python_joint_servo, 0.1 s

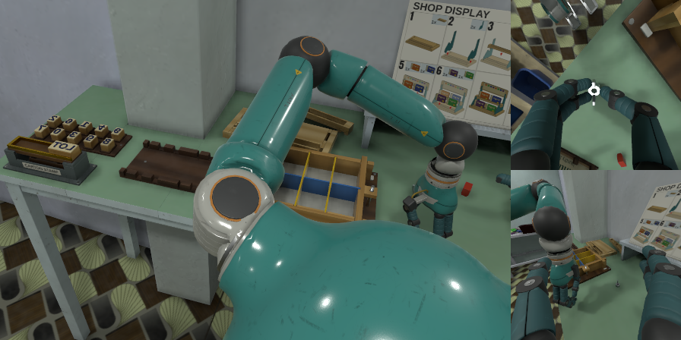R joints 37 46 19 124 108 -64 61, 456 -165 248, 35 93 -7, 94 -35 -1, 126, tips 0 -75 146, 12 74 147, -12 74 147. L joints 128 35 -95 103 -73 68 141, 400 -51 53, -2 -4 -100, 64 77 -5, 10, tips 0 14 144, 12 -14 145, -12 -13 146. Torso joints 419. Base. Camera -293 57 691, 72 29 -63, 40 -91 5
right.servo_j([0.638, 0.800, 0.334, 2.161, 1.881, -1.112, 1.071])
right.gripper.move(0.126)
right.move_thumb(0.000, -0.075, 0.146)
right.move_index(0.012, 0.074, 0.147)
right.move_middle(-0.012, 0.074, 0.147)
left.servo_j([2.226, 0.607, -1.653, 1.806, -1.280, 1.193, 2.457])
left.gripper.move(0.010)
left.move_thumb(0.000, 0.014, 0.144)
left.move_index(0.012, -0.014, 0.145)
left.move_middle(-0.012, -0.013, 0.146)
torso.move(0.419)
base.move(0.000, 0.000, 0.000)

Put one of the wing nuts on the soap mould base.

left.servo_j([2.275, 0.649, -1.604, 1.798, -1.210, 1.261, 2.421])
left.gripper.move(0.007)
left.move_thumb(0.000, 0.012, 0.142)
left.move_index(0.012, -0.012, 0.144)
left.move_middle(-0.012, -0.010, 0.145)
